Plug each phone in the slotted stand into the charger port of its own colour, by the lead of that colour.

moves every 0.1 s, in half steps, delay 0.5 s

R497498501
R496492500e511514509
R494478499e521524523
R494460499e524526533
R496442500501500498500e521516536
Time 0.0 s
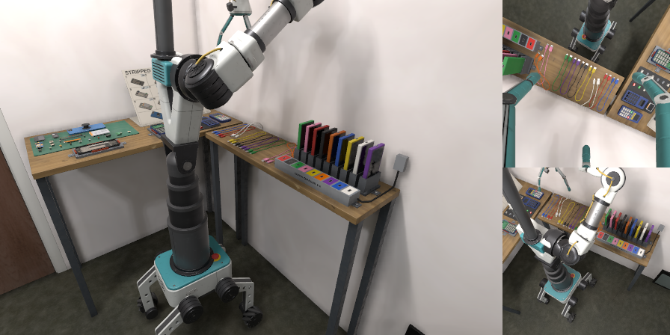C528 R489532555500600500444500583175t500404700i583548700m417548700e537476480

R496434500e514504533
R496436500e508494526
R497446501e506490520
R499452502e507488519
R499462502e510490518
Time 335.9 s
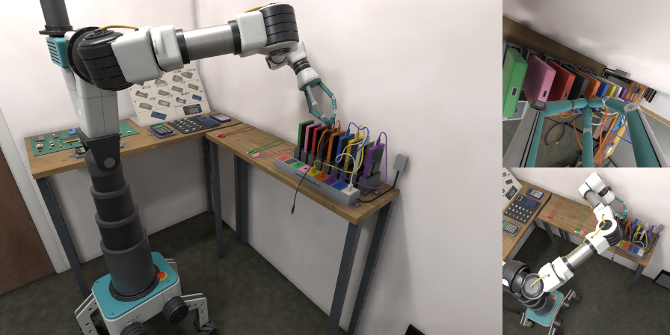C528 R567579489542575449535435432001t500496698i505507699m495507699e512504439

hold
R499506497
R500498496
R501494494e501494494
R501490494e500490496
hold
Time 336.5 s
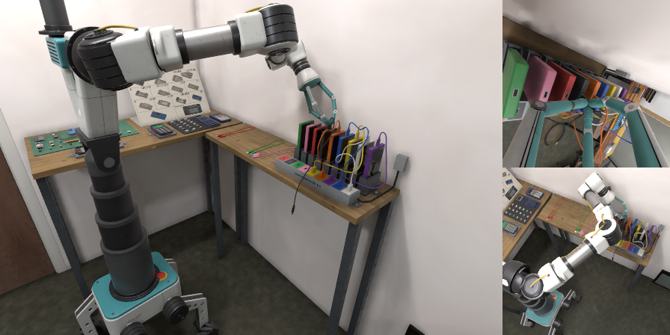C528 R567579489542575449535435432001t500496698i504507699m495507699e512505439

hold
hold
R497494501
R497494501500500500500
hold
hold
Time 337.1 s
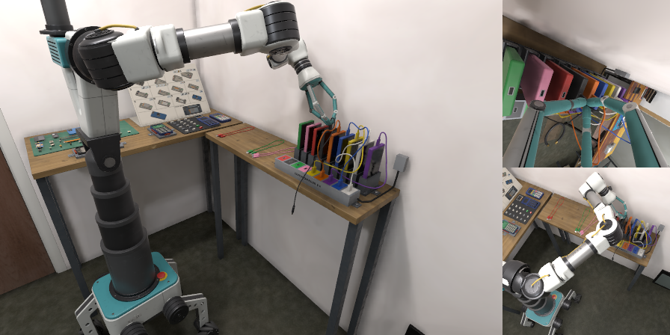C528 R567578488541576449536436432000t500494698i504504699m494504699e512503438

hold
hold
Rt500504499i494496497m507496497
Rt500498500i500500499m501500499
Rt500493501i507504500m494504500
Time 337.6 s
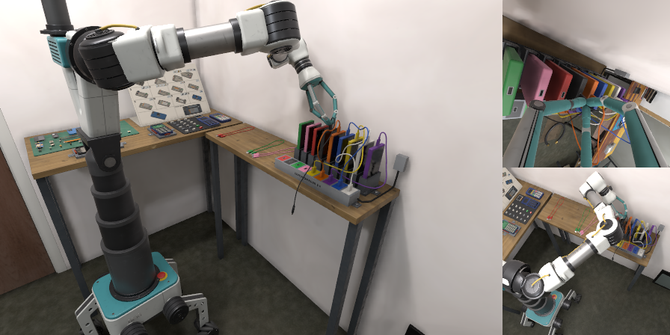C528 R568578488541576449536436432000t500493698i504503699m494503699e512503438

Rt500491501i510505500m491505500
Rt500492501i509505500m491506501
Rt500497500i505502500m496503500
Ri501501500m499501500
hold
Rm500499500
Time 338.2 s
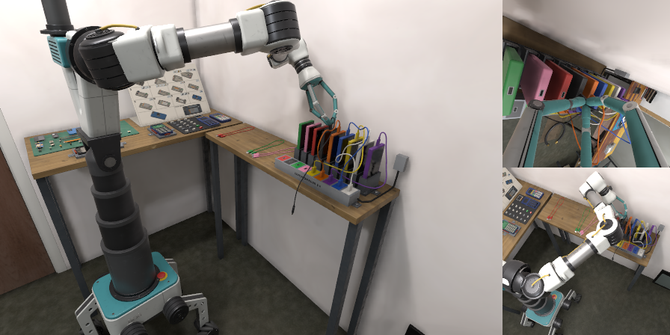C528 R568578488541576449536436432008t500488699i508505699m491505699e512503438

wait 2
R498498499501492507500
R499498497502484514500
R502496496504480520500
R502496495504478520500
R501496498502484514500
hold
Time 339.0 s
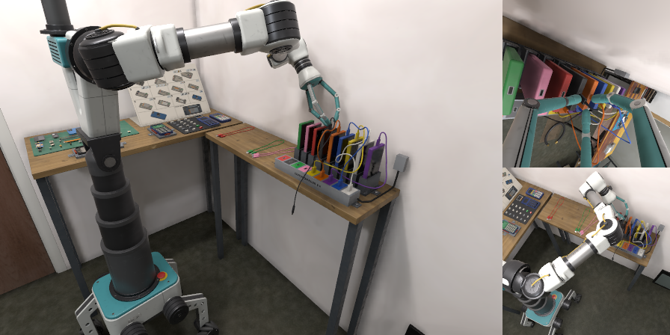C528 R568578488541576450537436433021t500483699i515509699m485508699e512503438

hold
hold
hold
Rt500505500i496497500m504498500
hold
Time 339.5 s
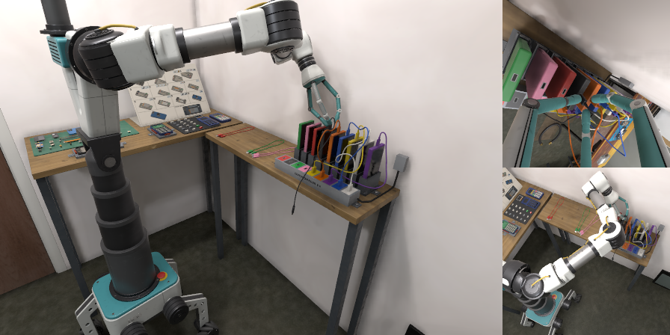C528 R568578488538582456552442437021t500483699i515509699m485508699e513502433

Rt500505500i496498500m504498500
Rt500505500i496498500m504498500
Rt500505500i496498500m504498500
Rt500505500i496498500m504498500
Rt500499500i496498500m504497500
Rt500499500i500499500m504497500
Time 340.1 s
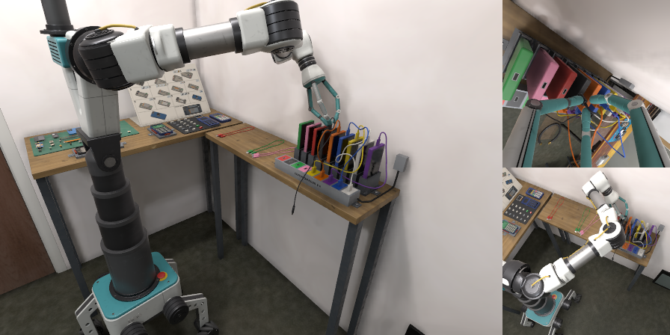C528 R568578488537582456553443437012t500488699i511506699m489506699e513502433

Rm505496500
R498498499m506496500
Rm506496499
Ri499500500m507495499
Rt500506498i492497497m508494496
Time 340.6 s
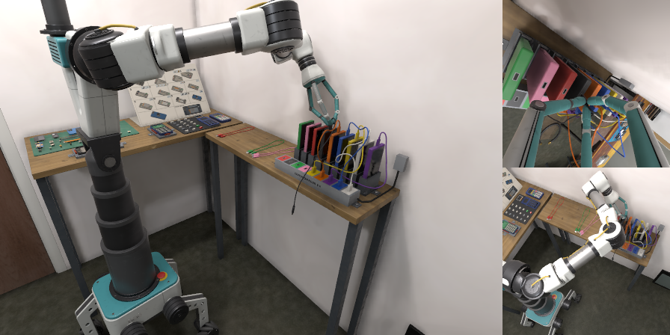C528 R568578488537582456553442437005t500491700i507504700m492505700e513502433

Rt500509497i489495496m511492495
hold
Ri490495496m511492495
Rt500508497i488494495m512491494
Rt500509496i487493494m513490493
